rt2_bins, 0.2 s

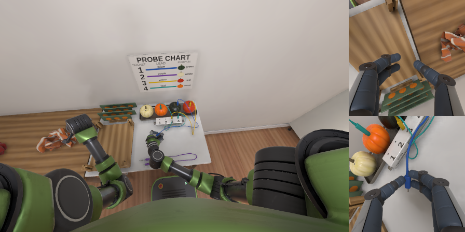R 445 78 937, 69 -19 -70, -62 -65 -44, 6, tips 0 -11 144, 12 12 146, -12 13 146. L 419 493 1044, 0 20 -98, 45 88 18, 26, tips 0 22 145, 12 -21 147, -12 -21 147. Base. Camera 102 -5 1701, 54 -5 -84, -10 -100 0

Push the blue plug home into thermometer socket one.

0 145 130 133 90 93 148 255 128 128 128 128 128 128 128 127 128 128 128 128 128 128 128 203 128 128 128 128 128 128 128 128 128 128 128 128
